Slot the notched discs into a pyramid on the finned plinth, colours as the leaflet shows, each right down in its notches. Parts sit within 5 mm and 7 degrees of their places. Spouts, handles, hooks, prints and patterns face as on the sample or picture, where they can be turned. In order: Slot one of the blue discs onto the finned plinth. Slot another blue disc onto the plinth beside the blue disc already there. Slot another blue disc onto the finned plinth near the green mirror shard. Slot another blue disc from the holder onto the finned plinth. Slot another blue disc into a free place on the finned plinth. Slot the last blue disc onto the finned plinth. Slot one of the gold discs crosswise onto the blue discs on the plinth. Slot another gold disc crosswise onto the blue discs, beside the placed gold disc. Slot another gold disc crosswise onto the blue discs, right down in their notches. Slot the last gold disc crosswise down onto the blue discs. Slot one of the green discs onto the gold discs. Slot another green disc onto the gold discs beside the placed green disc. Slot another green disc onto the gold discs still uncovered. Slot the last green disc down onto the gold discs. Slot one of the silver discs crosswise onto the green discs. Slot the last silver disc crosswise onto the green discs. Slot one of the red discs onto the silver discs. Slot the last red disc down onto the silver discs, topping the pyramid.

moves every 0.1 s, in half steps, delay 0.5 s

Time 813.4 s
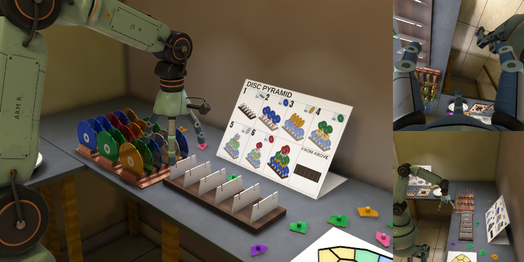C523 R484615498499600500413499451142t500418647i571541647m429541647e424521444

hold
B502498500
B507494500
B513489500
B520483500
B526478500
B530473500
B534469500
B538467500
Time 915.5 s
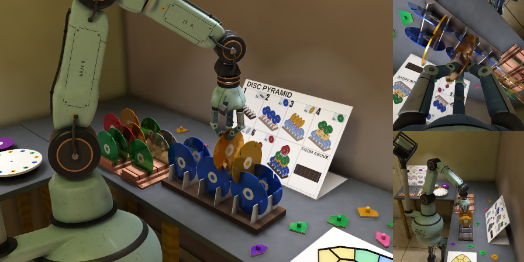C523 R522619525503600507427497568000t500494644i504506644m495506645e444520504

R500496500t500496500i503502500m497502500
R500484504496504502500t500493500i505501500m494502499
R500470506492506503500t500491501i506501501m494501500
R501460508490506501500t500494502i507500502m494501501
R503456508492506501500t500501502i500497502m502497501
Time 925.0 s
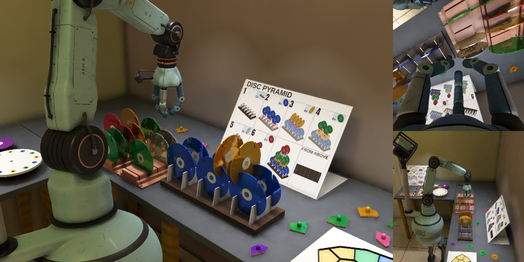C523 R473621578496600501526500597019t500482647i515509646m485509646e430521513

R443528559502536504500
R452528550502530502500
R461528541502524502500
R474526526502514502500
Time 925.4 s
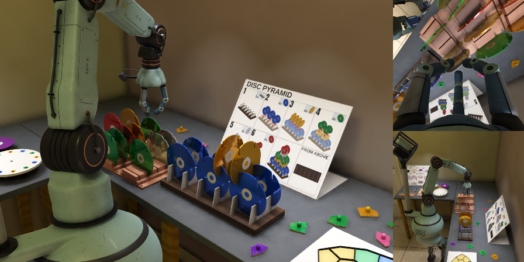C523 R458626594495600501556501583019t500482647i515509646m485509646e430523521

R489522513
R496518504
R500510502500500500500
R500504500
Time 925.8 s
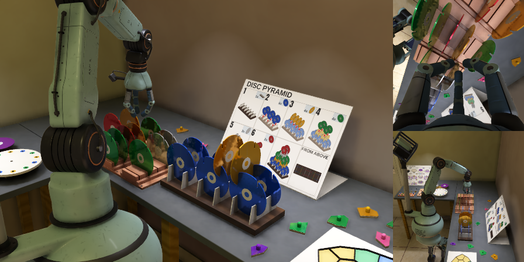C523 R448631603495600503571502570019t500482647i515509646m485509646e429527529

hold
hold
hold
R500510498
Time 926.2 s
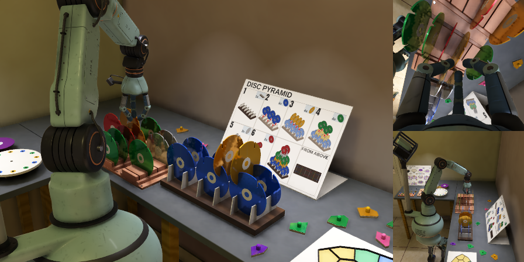C523 R447635605494600503573502569019t500482647i515509646m485509646e429528531

R500520498t500505500i496498500m504498500
R500530500
R500536500t500505500i496498500m504498500
R500530500t500505500i496497500m504498500
R502520500t500505500i496497500m504498500
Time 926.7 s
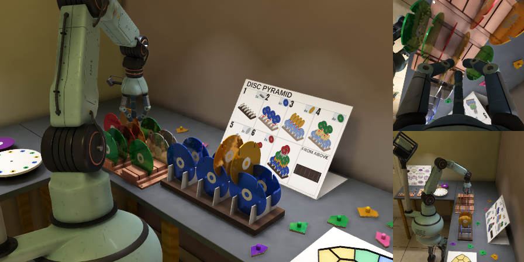C523 R447636605494600503573502569019t500482647i515509646m485509646e429529532

R500510500t500505500i496497500m504497500
R500504500t500500499i500499500m504497500
Ri501500500m504497500
Rt500500499m505496499
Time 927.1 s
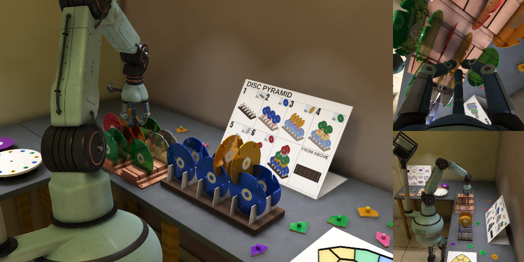C523 R447643605495600503573502569009t500488647i511507646m489507646e430530535

Rt500511496i489494494m509494494
Rt500519490i479488486m518489486
Rt500525485i473484479m524485478
Ri476484481m524484479
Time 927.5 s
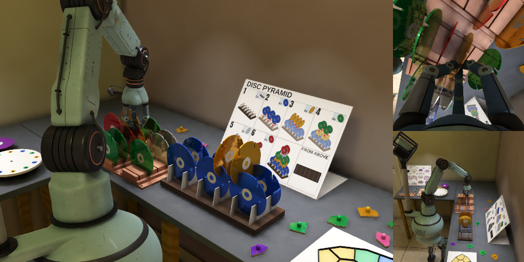C523 R447644605495600503573502569005t500489647i510506647m493505647e430531535

Rt500522486i476485480
R500492500m523484480
R500482500
R500468500
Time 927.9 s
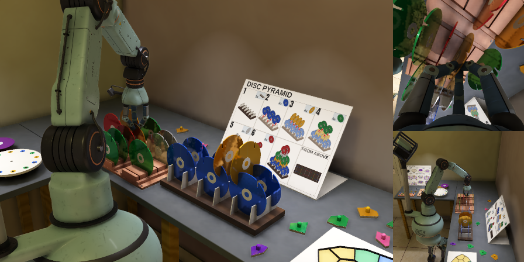C523 R447644605495600503573502569000t500492646i506505645m495505646e430531535

R500454500
R502436498500498500500
R505426494500494500500
R515428485500484500500
R526432474498472498500
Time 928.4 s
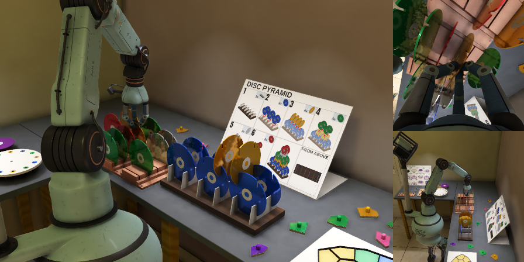C523 R447642605494600503573502569000t500492646i506505645m495504646e430530533

R535440463498466498500m522483479
R541448457498464498500
R544458454498464498500
R548464452498464498500
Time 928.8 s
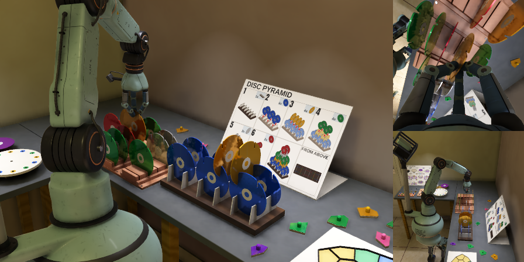C523 R448627604494600504570501572000t500492646i506505645m495504646e429526526

R552468448498464498500
R552470446498464498500
R552474446498462498500
R552478446500462498500
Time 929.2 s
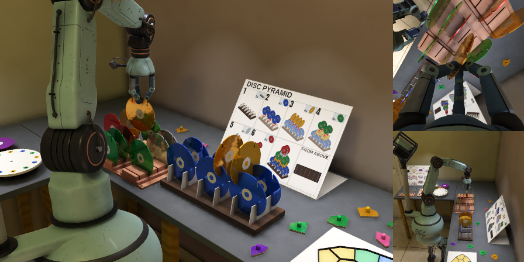C523 R455615596495600502549501587000t500492646i506505645m495504646e428522518

R552480446498464498500
R554482445498464498500
R554484445498462498500
R554486443498462496500t501521486m522482480
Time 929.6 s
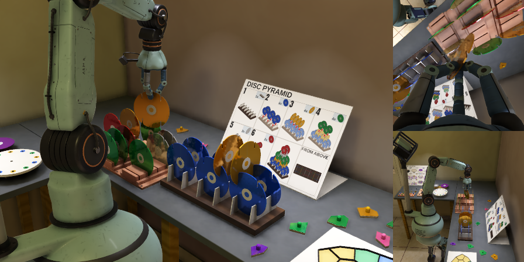C523 R467608584495600500524501597000t500492646i506505645m495504646e428520511

R554488443498464496500
R554490443498464498500
R554492443498464498500
R554494443500462498500
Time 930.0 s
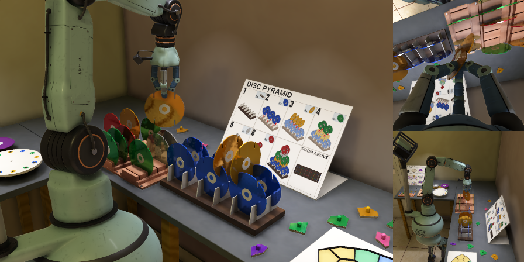C523 R478604572496600499496501600000t500492646i506505645m495504646e428519507

R554498443500462498500
R554500443498464498500
R556504443498464498500
R552508448498466496500
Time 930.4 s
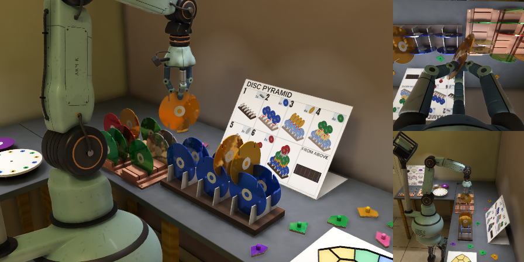C523 R492601558498600498465501594000t500492646i506505645m495504646e428518505

R543514456498474496500
R531518467498482498500
R517522483
R505522494500498500500
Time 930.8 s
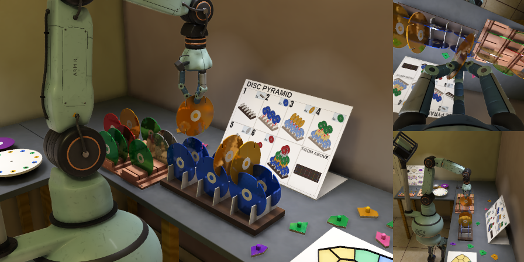C523 R502601547499600498444501583000t500492646i506505645m495504646e431518504

R500516498t501522486m521481480
R500510500
hold
Rt501522486
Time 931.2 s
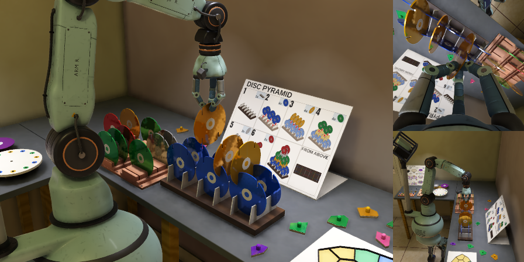C523 R511604539501600498430502571000t500492646i506505645m495504646e435519505

R500500500t501522486
Rt501522486
Rt501522486
Rt501522486
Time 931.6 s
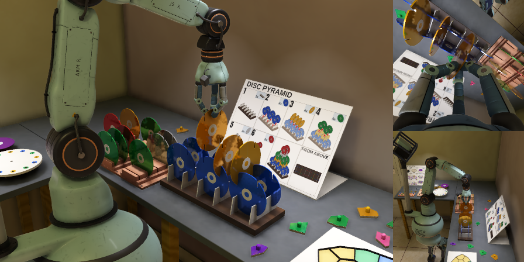C523 R511607538501600498430502571000t500492646i505505645m495504646e435519505

Rt501522486
Rt501522486
R500502500t501522486
R498508498502500500500t501522486
R498514498t501522486
R498524498502498500500t501522486m521480480
R500532498502498500500t501522486
R500534498502500500500t501522486
R498532500t501522486
R498540500502500500500t501522486m524485479
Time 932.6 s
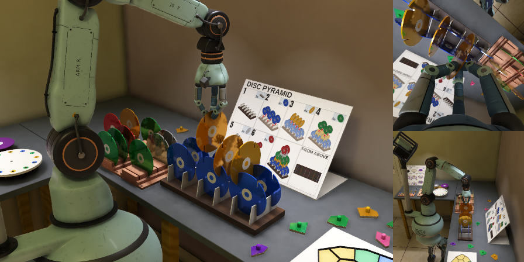C523 R511610538501600499430501571000t500492646i505505645m495504646e435519505

R498550500502500500500
R498540500
R498522500500500498500
hold
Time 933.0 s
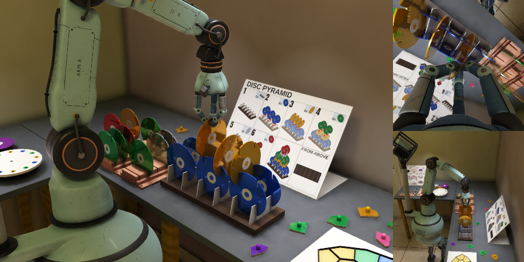C523 R511614538502600500430501571000t500492646i505504645m495504646e436519505

hold
hold
R500504500
R500500500
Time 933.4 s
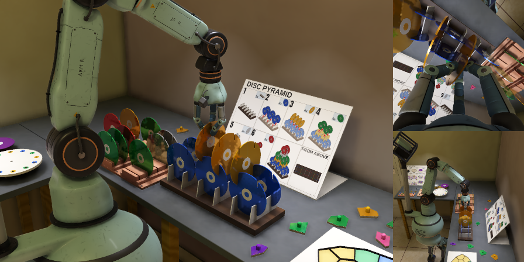C523 R510621538502600501430501571000t500492646i505505645m495504645e438519506

R502498500
R502496500
R502496500
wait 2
R500502500498500498500
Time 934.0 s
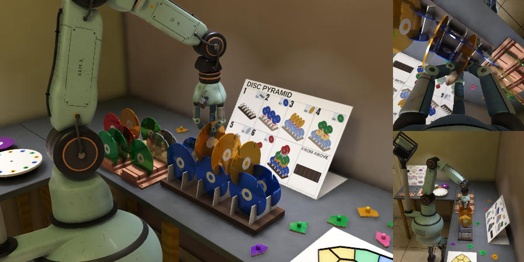C523 R510621538502600501430501571000t500492646i505505645m495505646e438519506

R498508500498500496500
R498514498496500496500
R498520498496500496500
R498524500
R500526500
Rt500521487
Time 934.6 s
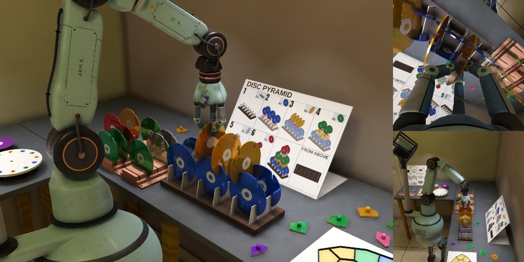C523 R510621538503600500430502571000t500492646i505505645m495505645e437519506

R500518500
hold
hold
R500512500500500504500t500511494i488491492m513491491
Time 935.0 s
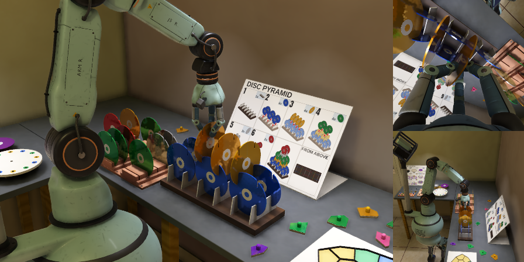C523 R510623537506600499429505571000t500492646i505505645m495505645e437519507

R500506500502500506500t500499500i499500500m501500500
R502512500503500508500t500498500i502501500m498501500
R502522500503502508500t500498500
R500536500502502506500i500500499
R498546502502500504500t500499500i499497501m498499500
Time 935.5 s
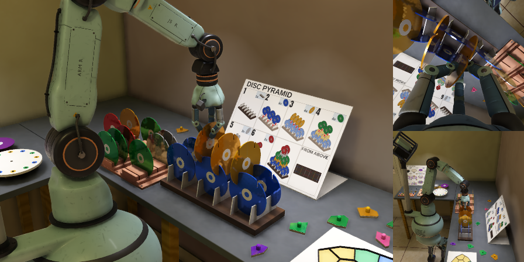C523 R510623537504600499429503571000t500492646i505505645m495505646e437519507

R498544502t500499501m498499501
R500534500
R500522500i497496500
R500510500t500505498i495495497m506496497
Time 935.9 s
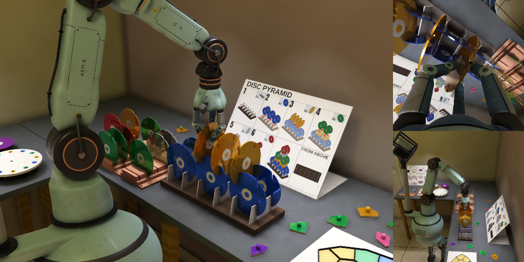C523 R510627538500600501430499571004t500490646i507507645m493507646e441520508

R500504500t500514493i485489489m516490489
Rt500521488i477485480m525485481
Rt500521486i475484478m526485479
Ri476485479
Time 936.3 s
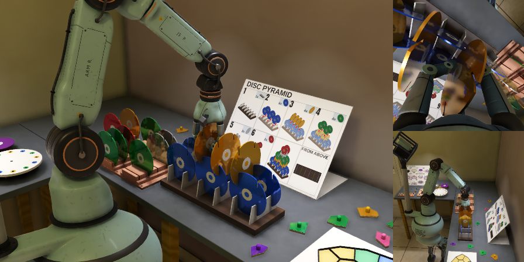C523 R509635538499600501430498571005t500488647i506505647m490506647e445521510

Rt500520487
R500500500m524486480
R500502500i476484479
R500508500
